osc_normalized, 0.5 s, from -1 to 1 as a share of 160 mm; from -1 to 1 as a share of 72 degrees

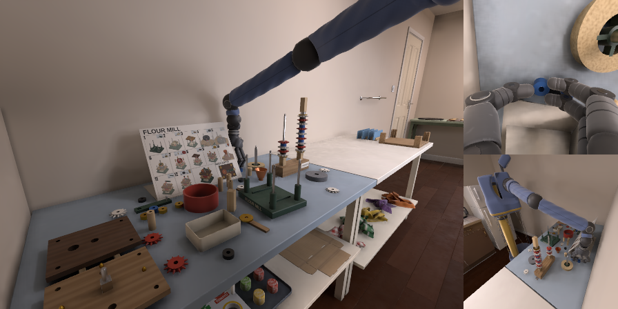R 379 -1081 11, 5 11 -99, -61 79 6, 19, tips 0 -23 158, 15 20 160, -15 17 159. Base. Camera 608 9 376, -19 -95 -25, -98 20 -1

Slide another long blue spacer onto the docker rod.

[-0.016, 0.010, 0.005, 0.000, 0.000, 0.000, 0.95, 0.000, 0.000, 0.000, 0.000, 0.000, 0.000, 0.000, 0.000, 0.000, 0.000, 0.000, 0.000]
